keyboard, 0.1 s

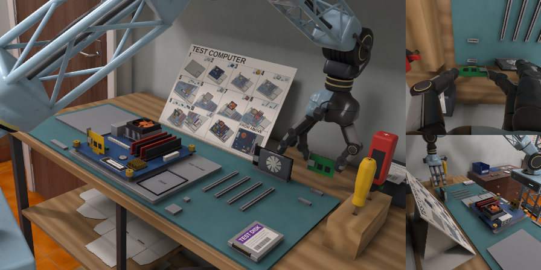R 326 405 868, 0 100 1, -75 0 66, 60, tips 0 -44 175, 30 98 175, 0 40 178, -30 102 174. Base. Camera 514, 3 39 92, 100 -8 0

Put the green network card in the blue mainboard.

> a7 r8 w1 x15 index 0 -1 0 ring 0 -2 1
